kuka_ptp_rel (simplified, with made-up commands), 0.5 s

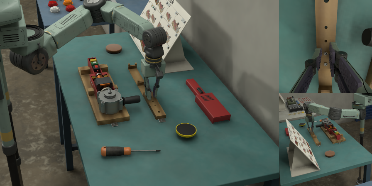R joints -35 106 86 106 73 89 18, 674 -164 41, 0 0 -100, -100 0 0, 16. Torso joints 619. Base. Camera 178 -1494 974, 26 79 -55, 95 -30 3

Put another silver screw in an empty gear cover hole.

PTP_REL {A1 0.02, A2 -0.43, A3 0.60, A4 0.08, A5 0.55, A6 -0.42, A7 0.05}
GRIP(0.0)
